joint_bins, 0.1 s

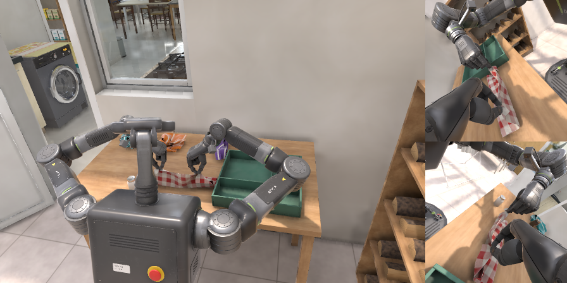R joints 111 39 -70 109 111 -74 -20, 461 -48 865, 0 0 -100, -4 100 0, 0, tips 16 42 123, 17 56 124, 6 45 63, -10 43 56, -22 42 51. L joints 120 53 -81 111 119 -70 -26, 466 122 867, 0 0 -100, -7 100 0, 0, tips 16 -39 123, 17 -53 124, 7 -45 63, -10 -43 56, -22 -42 51. Torso joints 91. Base. Camera -451 -347 1605, 82 21 -53, 20 -98 -6

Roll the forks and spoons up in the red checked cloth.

128 127 128 125 128 127 126 0 128 128 128 128 128 128 128 128 128 128 128 128 128 128 128 128 127 128 126 128 127 127 0 128 128 128 128 128 128 128 128 128 128 128 128 128 128 128 128 128 128 128
